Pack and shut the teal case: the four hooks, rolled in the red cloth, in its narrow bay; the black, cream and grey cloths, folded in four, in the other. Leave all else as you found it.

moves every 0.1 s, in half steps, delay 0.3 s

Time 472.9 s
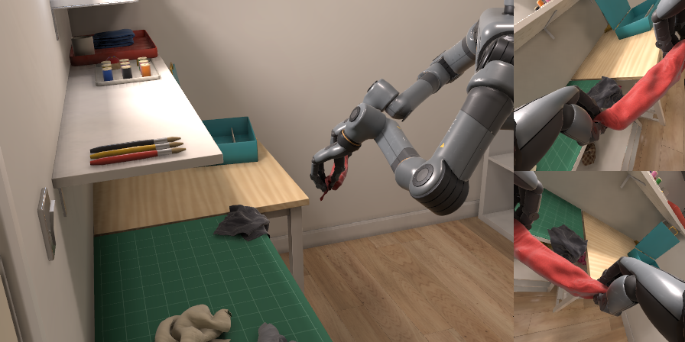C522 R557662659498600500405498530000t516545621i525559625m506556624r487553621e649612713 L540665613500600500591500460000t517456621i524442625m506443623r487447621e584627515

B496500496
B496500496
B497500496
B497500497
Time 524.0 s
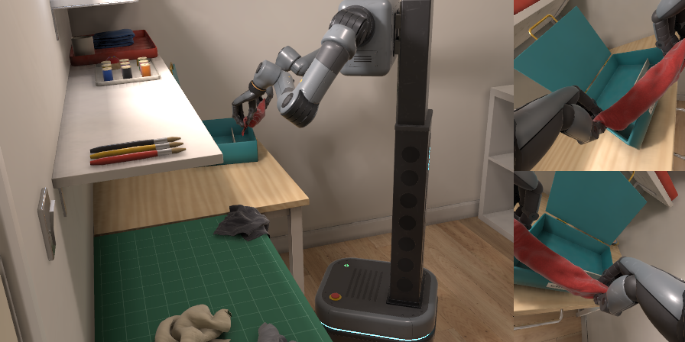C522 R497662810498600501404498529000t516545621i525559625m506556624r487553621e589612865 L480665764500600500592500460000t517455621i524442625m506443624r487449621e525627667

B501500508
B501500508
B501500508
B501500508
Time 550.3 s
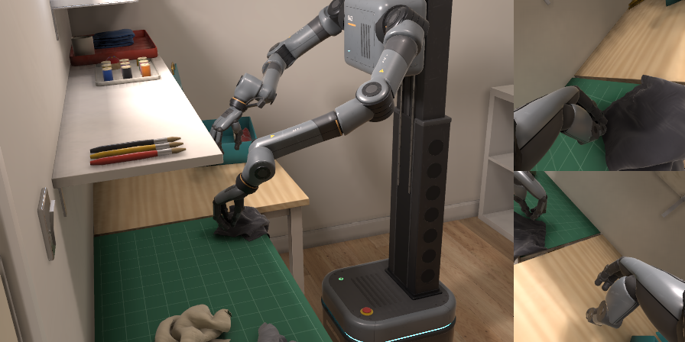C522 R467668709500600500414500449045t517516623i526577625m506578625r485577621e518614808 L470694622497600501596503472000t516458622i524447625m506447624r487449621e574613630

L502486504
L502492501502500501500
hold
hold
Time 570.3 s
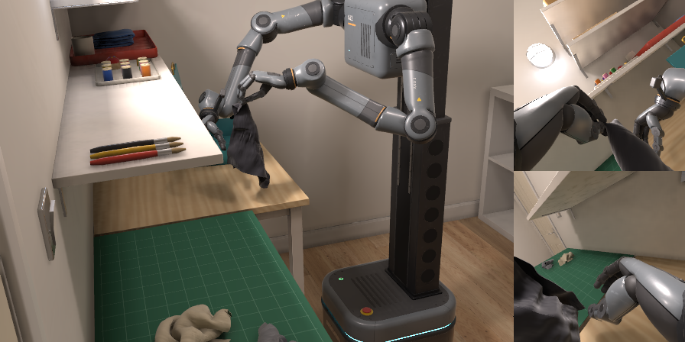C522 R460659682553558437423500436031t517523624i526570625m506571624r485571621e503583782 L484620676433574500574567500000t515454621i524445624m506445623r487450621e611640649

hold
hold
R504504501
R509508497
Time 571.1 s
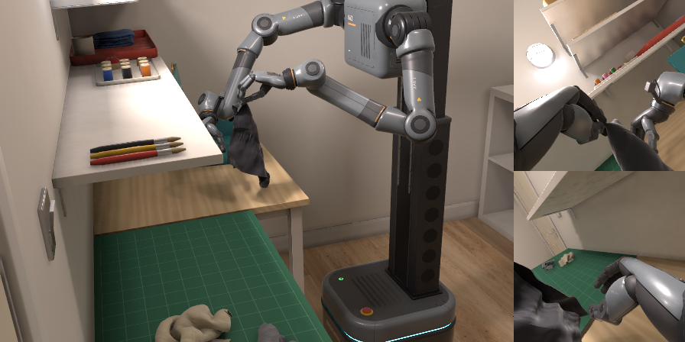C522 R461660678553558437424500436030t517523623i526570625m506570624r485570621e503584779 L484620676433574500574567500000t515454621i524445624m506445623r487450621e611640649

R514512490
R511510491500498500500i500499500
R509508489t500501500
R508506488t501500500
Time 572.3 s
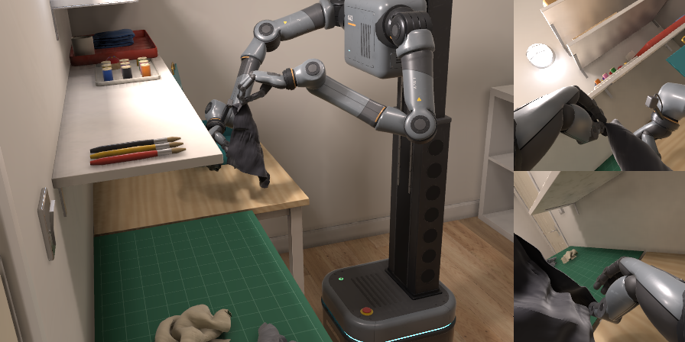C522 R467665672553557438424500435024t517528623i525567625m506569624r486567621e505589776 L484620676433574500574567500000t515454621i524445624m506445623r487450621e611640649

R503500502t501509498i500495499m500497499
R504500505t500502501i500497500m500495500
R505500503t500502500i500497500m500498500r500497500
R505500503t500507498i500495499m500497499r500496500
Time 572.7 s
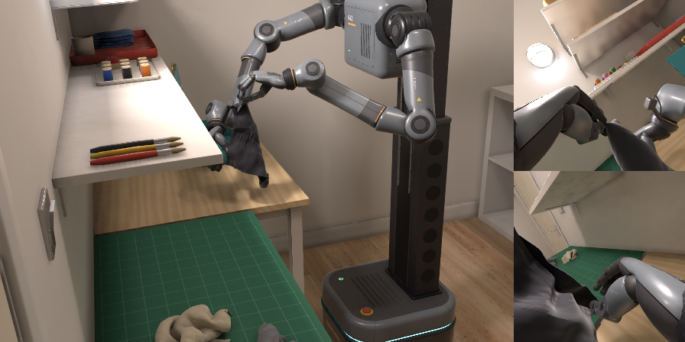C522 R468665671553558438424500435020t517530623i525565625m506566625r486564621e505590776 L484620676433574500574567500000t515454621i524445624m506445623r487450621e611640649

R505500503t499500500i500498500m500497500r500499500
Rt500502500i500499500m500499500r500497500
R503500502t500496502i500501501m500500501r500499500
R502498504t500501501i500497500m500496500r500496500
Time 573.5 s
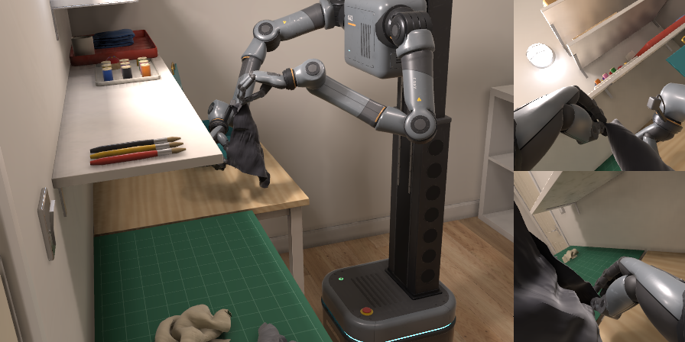C522 R469665672553557438424500435009t517535623i525559625m506561625r487557621e504589778 L484620676433574500574567500000t515454621i524445624m506445623r487450621e611640649

Rt500504500i500495500m500495500
Rt500505500i500495500m500495500
Rt500507500i499493499m500495500
Rt501509497m500498499
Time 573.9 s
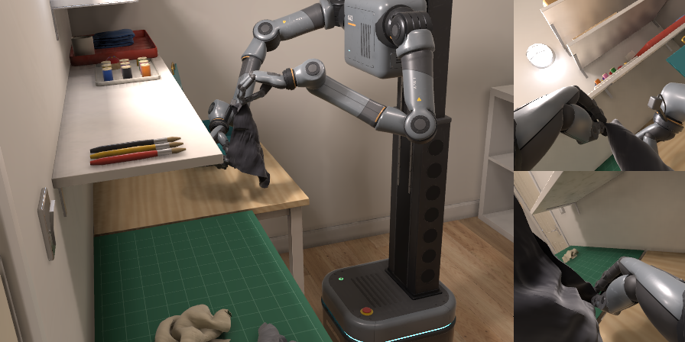C522 R469665672553558438424500435000t517539624i524554625m506554625r487550621e504589779 L484620676433574500574567500000t515454621i524445624m506445623r487450621e611640649

Rt502521492i499487495m500494497
Rt504530487i498482492m500490495
Rt504531486i498481492m500490495
hold
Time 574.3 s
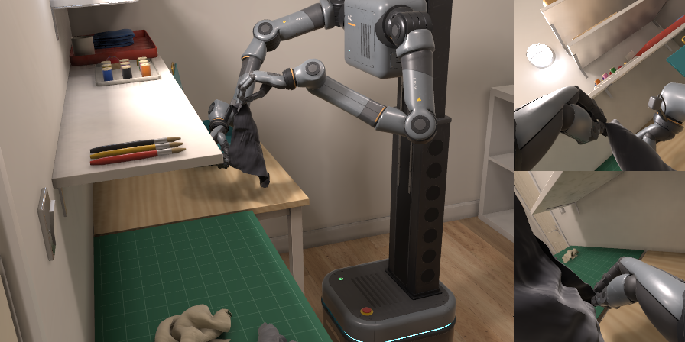C522 R469665672553558438424500435000t516540625i524552625m506551626r487547621e504589779 L484620676433574500574567500000t515454621i524445624m506445623r487450621e611640649

hold
hold
hold
hold
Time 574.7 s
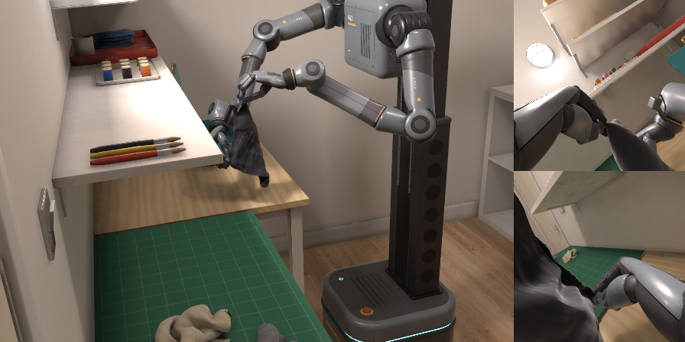C522 R469665672553558438424500435000t515542624i524550625m506550625r487547621e504589779 L484620676433574500574567500000t515454621i524445624m506445623r487450621e611640649

hold
R502500501
hold
hold
hold
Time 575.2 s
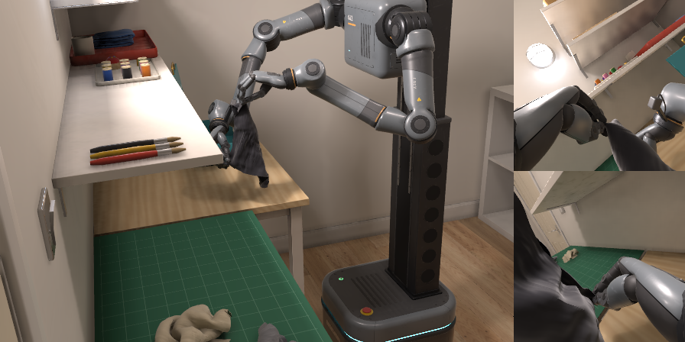C522 R469665672553558438424500435000t515542624i524550625m506550625r487547621e504589779 L484620676433574500574567500000t515454621i524445624m506445623r487450621e611640649

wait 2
R500498507502502501500 L501500498500502500500
R503496514502502504500 L503500495498504499500
R503494521503502507500 L504500493499508497500
R505492525503502507500 L504500493501510498500
R507490529504504508500 L506500492499512497500
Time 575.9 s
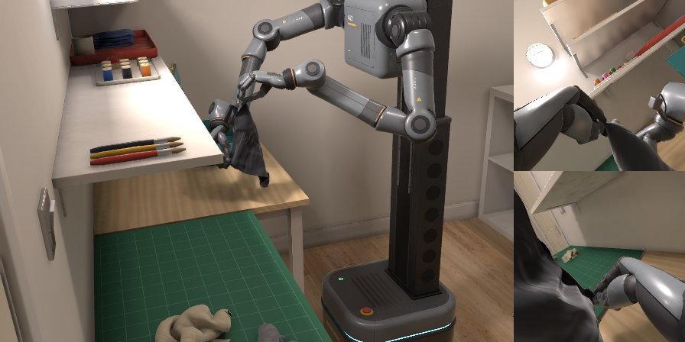C522 R470665673553558438424500435000t515542624i524550625m506550625r487547621e504589780 L484620676433574500574567500000t515454621i524445624m506445623r487450621e611640649

R509488530505504511500 L506502492499512497500
R509488533505502511500 L506502492499514497500
R509486533507502512500 L507504490499514497500
R509484533506504513500 L508504488499516497500
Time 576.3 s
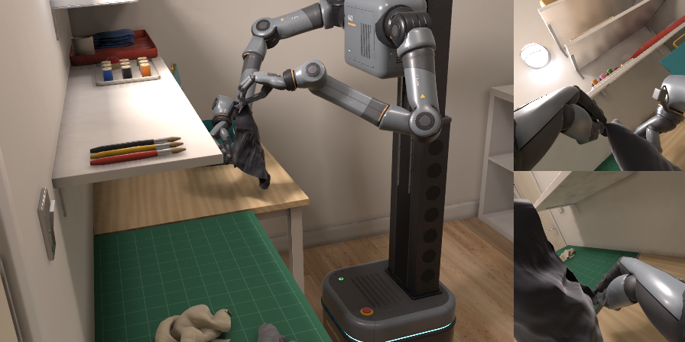C522 R470663678547562438422497437000t515542624i524550625m506550625r487547621e504589790 L485621674435575505575566494000t515454621i524445624m506445623r487450621e612636642

R511484534506504513500 L508506488499516497500
R511484534506504513500e530540559 L505504489499516497500
R510482531506504513500e533542551 L505504489499516497500
R509482530507506514500e530532544 L507504490499516497500
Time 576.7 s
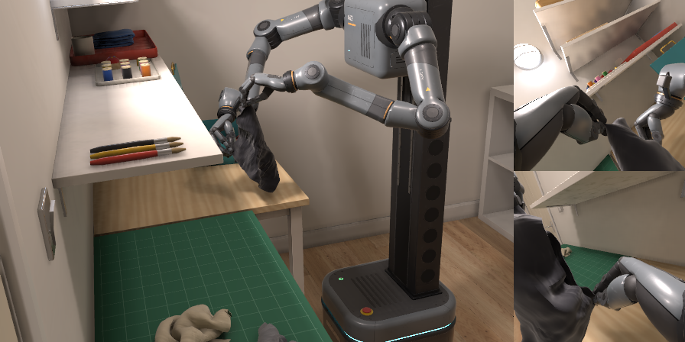C522 R471660685539569439421491439000t515542624i524550625m506550625r487547621e507594804 L487621672437577511575564485000t515454621i524445624m506445624r487450621e615629633

R509480526506506516500 L507504490501516496500
R510480524504506515500 L507506490499514494500
R512478522504506515500 L506506492497514493500
R513476523506508516500 L507508493496516492500
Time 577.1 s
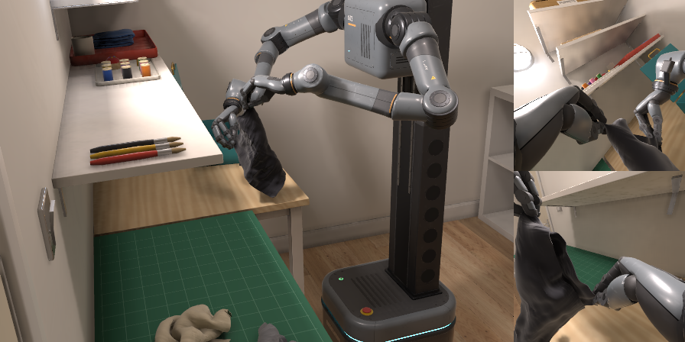C522 R473656693528576441420485442000t515542624i524550625m506550625r487547621e514602815 L488622670440578519574563476000t515454621i524445624m506445624r487450621e617618624

R515472524505510518500 L506508492496516492500
R515470524507510519500 L506512492496516492500
R516468523507510519500 L507512493496518492500
R515470520507510519500 L507510493496516492500
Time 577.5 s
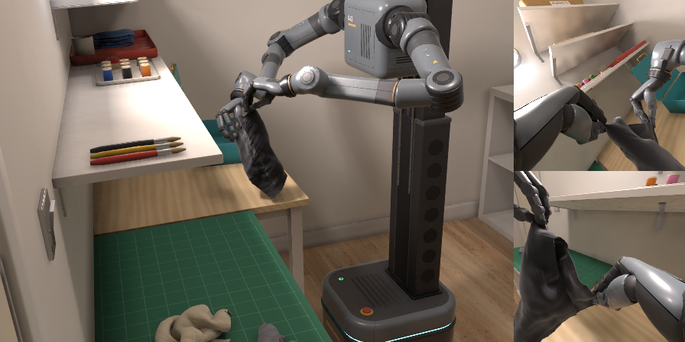C522 R475651698515581443419477446000t515542624i524550625m506550625r487547621e520606822 L489624668447581524574558466000t515454621i524445624m506445624r487450621e616603615

R512474518505508518500 L506510494496514495500
R512476515504508515500e510504507 L505510489496510495500e473418497
R509480511504506512500e513506509 L501508484496506495500i499512495e483446501
R509484511503504509500e509506501 L503504495499508494500e487478501
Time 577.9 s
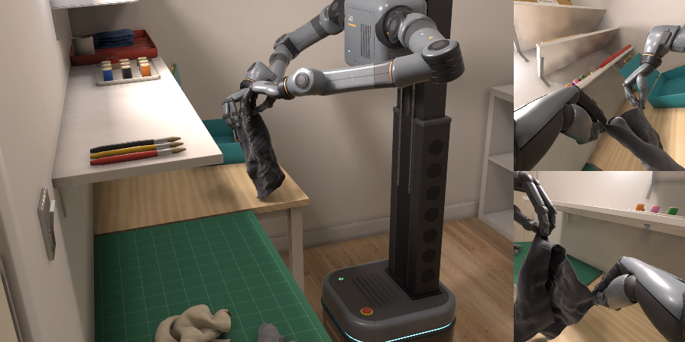C522 R477645704498585447419468452000t515542624i524550625m506550625r487547621e526610828 L491626667454585527572553455000t514454620i524446624m506445624r487450621e611582610

R509484508503506509500 L505504503499510494500
R508482510502506511500 L506504502498510496500m500507497
R511476512504506515500 L505508496496512495500
R514472514506508516500 L506510494497514493500
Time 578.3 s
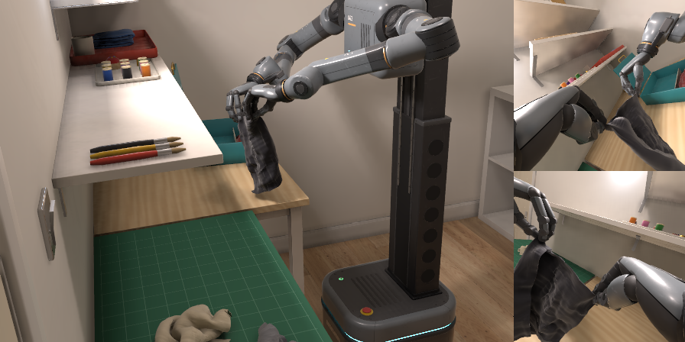C522 R479640707487585449420461455000t515542624i524550625m506550625r487547621e529611830 L492628664458587528570550449000t514454620i524446624m506445624r487450621e607570610

R514472514506510516500 L506510494497512493500i499512495
R513476513504508515500 L503508495496512495500
R511480509504506512500 L502506497498510496500
R506484509503506509500 L502504497498508496500
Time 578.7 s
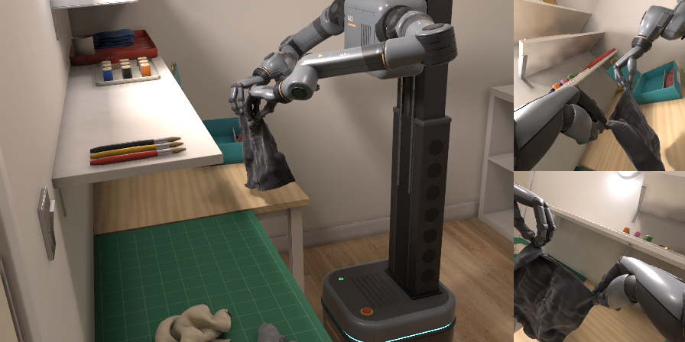C522 R481635710475585453422454458000t515542624i524550625m506550625r487547621e531612831 L493629664464589529567546442000t514454620i524446624m506444624r487450621e607575609

R504492505
R502498501502500501500 L501500498m500508496
hold
hold
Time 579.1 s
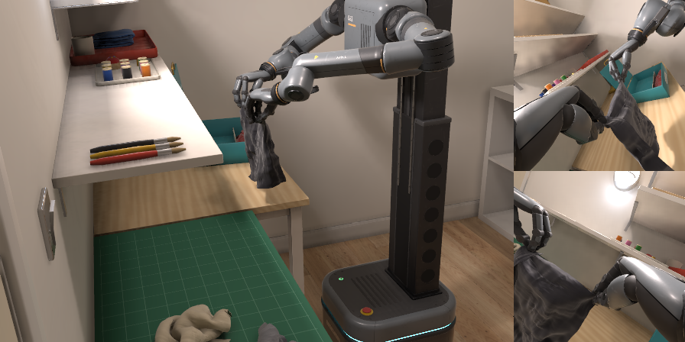C522 R483630712464583457424447461000t515543624i524550625m506550625r487547621e532613832 L494631663470590530564543436000t514454620i524446624m506444625r487450621e606578610

hold
hold
hold
hold
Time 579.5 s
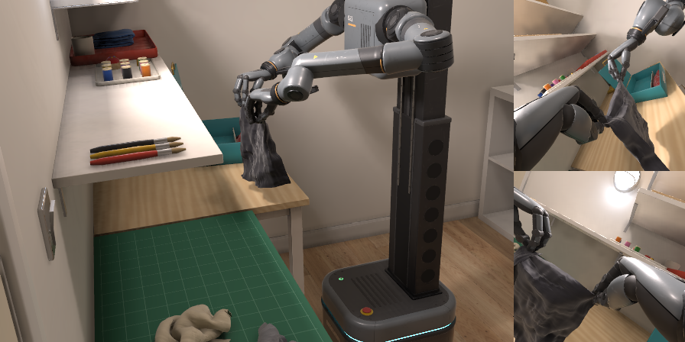C522 R483630712464583458425447461000t515543624i524550625m506550625r487547621e532613832 L494631663470591530564542436000t514454620i524446624m506444625r487450621e605578610

hold
hold
hold
hold
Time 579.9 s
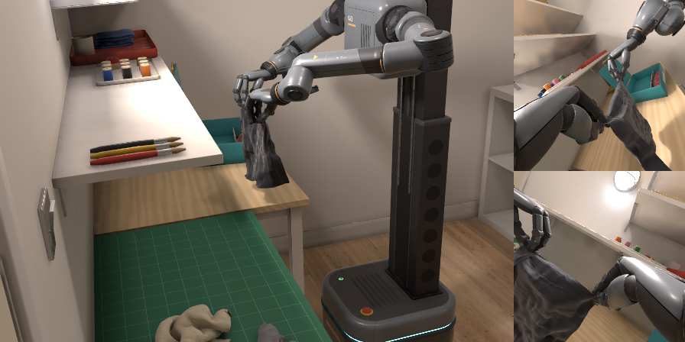C522 R483630712464583458425447461000t515543624i524550625m506550625r487547621e532613832 L494631663470591530564542436000t514454620i524446624m506444625r487450621e605578610

hold
hold
hold
hold
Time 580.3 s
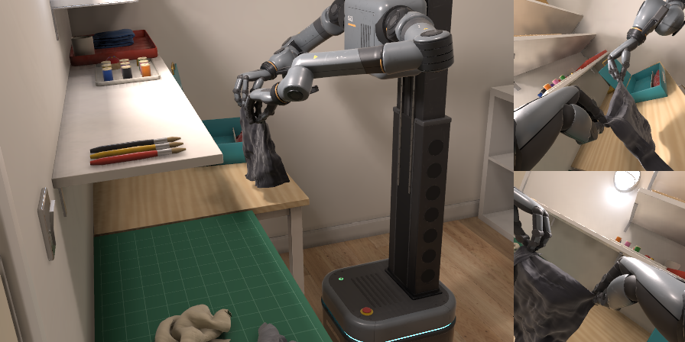C522 R483630712464583458425447461000t515543624i524550625m506550625r487547621e532613832 L494631663470591530564542436000t514454620i524446624m506444625r487450621e605578610

hold
hold
hold
hold
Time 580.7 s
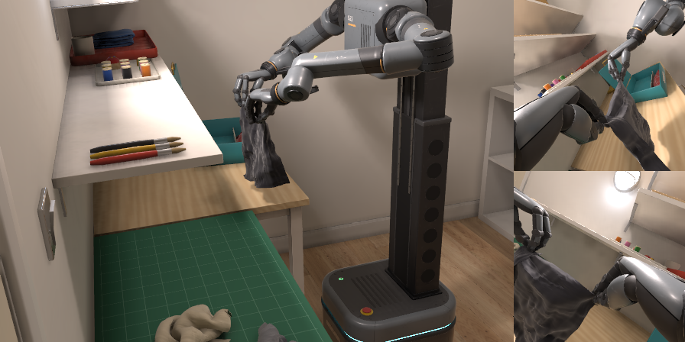C522 R483630712464583458425447461000t515543624i524550625m506550625r487547621e532613832 L494631663470591530564542436000t514454620i524446624m506444625r487450621e605578610

hold
hold
hold
hold
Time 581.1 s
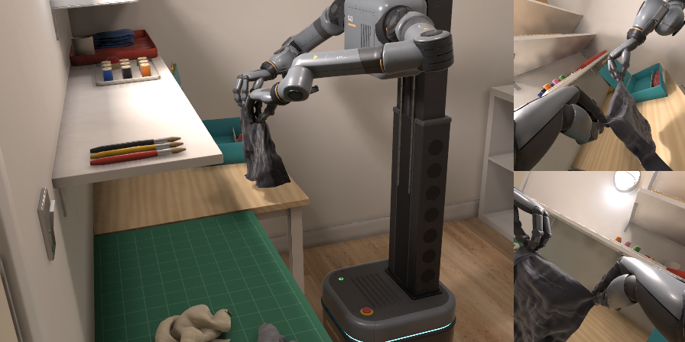C522 R483630712464583458425447461000t515543624i524550625m506550625r487547621e532613832 L494631663470591530564542436000t514454620i524446624m506444625r487450621e605578610

hold
hold
hold
hold
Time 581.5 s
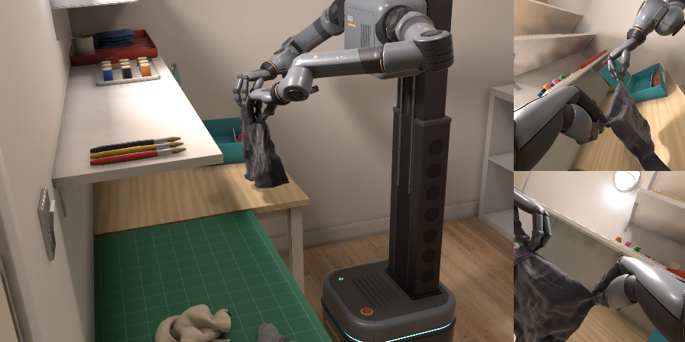C522 R483630712464583458425447461000t515543624i524550625m506550625r487547621e532613832 L494631663470591530564542436000t514454620i524446624m506444625r487450621e605578610

hold
hold
R498494499502502501500 L499510502501500496500
R497488498504504505500 L498522503502500494500
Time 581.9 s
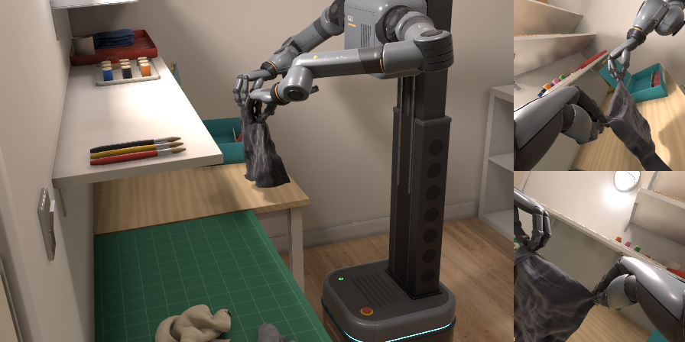C522 R483630712464583458425447461000t515543624i524550625m506550625r487547621e532613832 L494631663470591530564542436000t514454620i524446624m506444625r487450621e605578610

R496484495506506506500 L496532507502500489500
R496482492506506506500 L494538508502500487500
R496480492507508507500e481496478 L494540513503500485500e472514503
R496476492509510508500 L493544514504500483500
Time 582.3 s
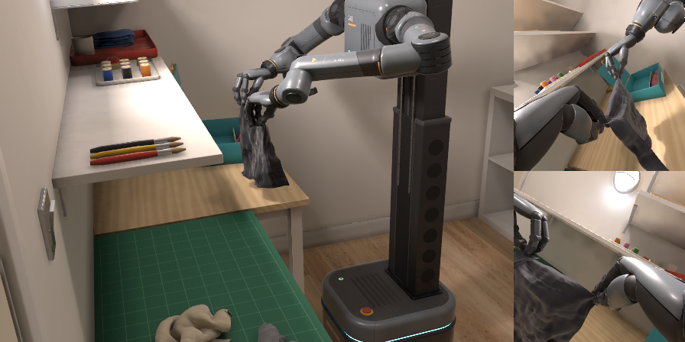C522 R483628712461583460425446462000t515543624i524550625m506550625r487547621e531613831 L494634664473591531565541436000t514454620i524446624m506444625r487450621e604579610

R497476491509510508500 L493544517503500481500
R498480489509508508500 L493544517503500481500
R497480491506508509500 L492540516502500482500
R498482492506508509500 L492536516504498483500
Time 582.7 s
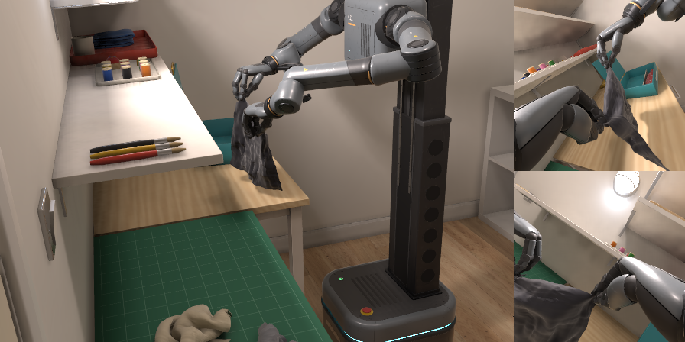C522 R482624710454582467426444464000t515543624i524550625m506550625r487547621e527613826 L492644667485593534570534437000t514454620i524446624m506444625r487450621e598584611

R500486493509510508500 L492532519506496484500
R501488491510510507500 L492528523507494486500
R502488489510510507500 L490528529507492486500
R502488489510510507500 L488528533507492486500
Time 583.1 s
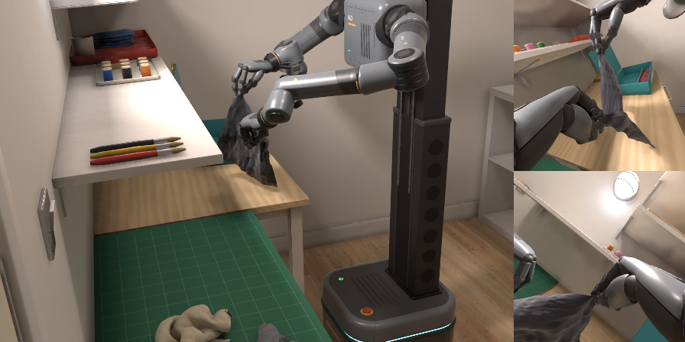C522 R481620708447581475427441465000t515543624i524550625m506550625r487547621e523614819 L491652671497593537575526439000t514454620i524446624m506446624r487450621e591589613

R499488490508510506500 L488526533507492486500
R499490490508510506500 L487526534507494486500
R501492491508510506500e485496468 L489524531506494487500e471510514
R503492492507508504500 L491520528506494487500
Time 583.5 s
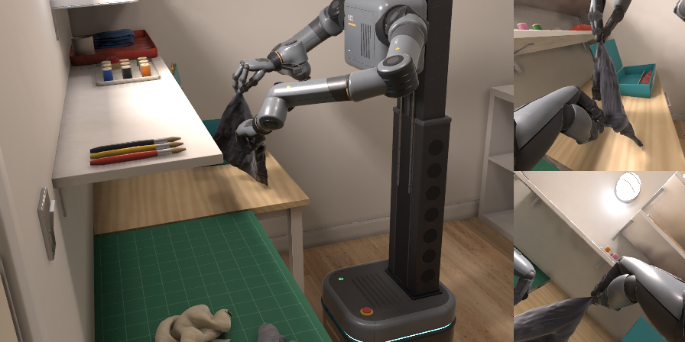C522 R481618706441579486427440467000t515543624i524550625m506550625r487547621e520615811 L488658678506590543580521444000t514454620i524446624m506446624r487450621e585594615

R502492494504504505500 L492514519505494489500
R502494497502504504500 L497512512503494492500
R501494498502502501500 L500510507502496494500t505489496i499509496m500504498r500499500
L502508501502496497500t503502501i500502499m500499500r500495500
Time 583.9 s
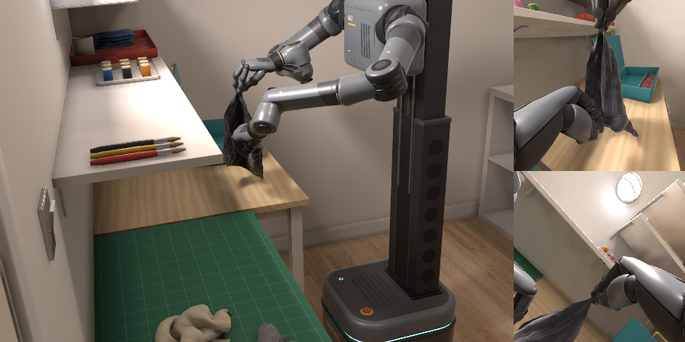C522 R481617705437578494427439468000t515542624i524549624m506550624r487547621e518615804 L486662685513587548585516449000t514454620i524446624m506446624r487450621e579596619

L502506497502498497500t503511503i500496501m500495501r499492500
L502506497501498496500t503511503m500496501
R502500501 L500502500t502512502i501493500m500494500r499493500
L500500500501498498500t500505501i500497500m500498500r500497500
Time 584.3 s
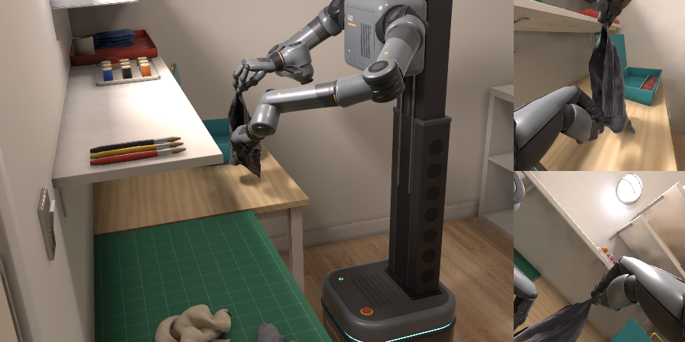C522 R481617704437577495428439468000t515542624i524549624m506550624r487547621e517615802 L485663686514585551587514452000t514456621i524444624m506445624r487447621e577598620

L502500501501498498500t500506500i500495500m500495500r500495500
L502500501501498498500t500502500i500498500m500498500r500498500
L500498500501498498500t500505500i500495500m500495500r500495500
L498500499502496497500t500502500i500498500m500498500r500498500
